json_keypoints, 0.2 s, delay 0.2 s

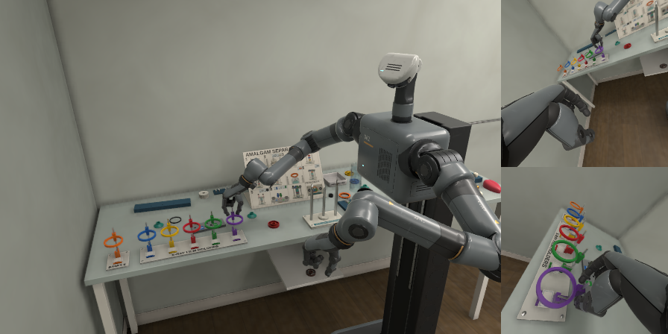R 589 -322 960, 3 5 -100, 94 -35 1, 13, tips 17 26 124, 25 67 125, 6 44 74, -13 41 66. L 470 299 1108, 0 0 -100, -59 81 0, 13, tips 17 -26 123, 25 -67 125, 6 -44 75, -13 -41 67. Base. Camera 825 1024 1754, -22 -89 -40, -97 25 -4
{"right": {"points": [585.3, -328.2, 1079.3, 573.7, -316.2, 959.3, 604.6, -327.5, 959.7], "thumb": [16.6, 26.0, 123.5], "index": [25.3, 66.8, 125.3], "middle": [5.6, 44.1, 74.3], "ring": [-13.2, 40.8, 65.6]}, "left": {"points": [470.1, 298.9, 1228.0, 460.1, 312.5, 1108.1, 479.3, 285.8, 1108.0], "thumb": [16.8, -25.9, 123.1], "index": [25.3, -66.8, 124.9], "middle": [5.6, -43.9, 74.6], "ring": [-13.1, -40.5, 66.8]}, "base": [0.0, 0.0, 0.000]}

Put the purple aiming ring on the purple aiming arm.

{"right": {"points": [585.5, -328.2, 1107.3, 573.9, -316.2, 987.3, 604.7, -327.5, 987.7], "thumb": [16.5, 26.2, 123.5], "index": [25.8, 66.6, 125.3], "middle": [5.6, 44.2, 74.6], "ring": [-13.3, 40.6, 66.5]}, "left": {"points": [470.0, 298.8, 1228.0, 460.0, 312.3, 1108.1, 479.1, 285.9, 1108.0], "thumb": [16.7, -26.1, 123.1], "index": [25.6, -67.0, 124.9], "middle": [5.6, -43.6, 74.3], "ring": [-13.3, -40.5, 66.2]}, "base": [0.1, 0.0, 0.000]}
